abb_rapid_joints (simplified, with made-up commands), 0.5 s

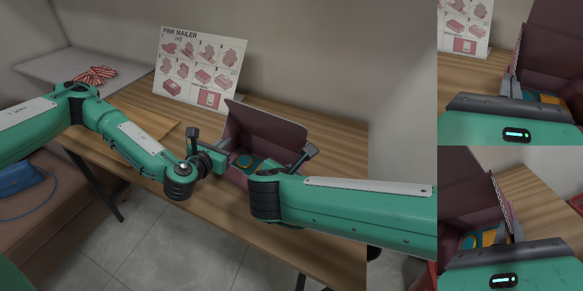R joints 111 33 -129 125 -152 76 -57, 615 -158 103, 85 -8 -52, -13 -99 -6, 14. L joints 78 26 -102 120 -6 -94 104, 617 48 106, 98 0 -20, 1 -100 5, 2. Torso joints 517. Base. Camera 228 -169 523, 61 38 -70, 53 -85 0
T_ROB_R: MoveAbsJ [110.8,32.8,-128.6,125.3,-152.1,75.6,-57.2], v10, fine, tool0;
T_ROB_R: g_MoveTo 14.5;
T_ROB_L: MoveAbsJ [78.2,26.5,-102.4,119.6,-6.2,-94.1,103.5], v10, fine, tool0;
T_ROB_L: g_MoveTo 2.0;
Set_torso [517.2];
Set_base [0.0,0.0,0.0];

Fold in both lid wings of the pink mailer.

T_ROB_R: MoveAbsJ [113.3,34.0,-127.6,130.2,-149.4,78.6,-56.5], v80, fine, tool0;
T_ROB_R: g_MoveTo 22.5;
T_ROB_L: MoveAbsJ [78.1,26.6,-102.2,119.7,-5.5,-94.1,103.6], v10, fine, tool0;
T_ROB_L: g_MoveTo 0.3;
Set_base [0.0,0.1,0.0];
